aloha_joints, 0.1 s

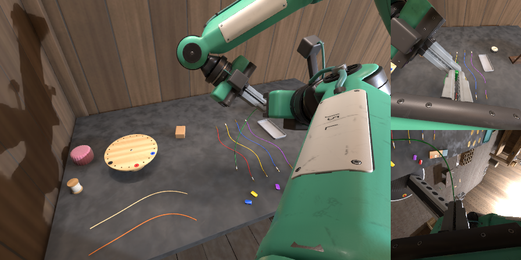R joints -34 139 15 97 148 -114 69, 409 -418 290, -83 1 -56, -44 -63 64, 2. L joints 106 -16 -89 95 54 -49 59, 394 -395 302, 33 -78 -53, -94 -33 -9, 5. Torso joints 575. Camera 467 25 540, 20 -77 -61, -97 -24 -2
[1.844, -0.276, -1.546, 1.666, 0.948, -0.860, 1.027, 0.05, -0.599, 2.431, 0.259, 1.697, 2.583, -1.998, 1.209, 0.02, 0.575]

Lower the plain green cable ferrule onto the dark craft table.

[1.982, -0.280, -1.641, 1.667, 0.979, -0.747, 0.647, 0.00, -0.599, 2.430, 0.258, 1.698, 2.583, -1.998, 1.211, 0.00, 0.575]
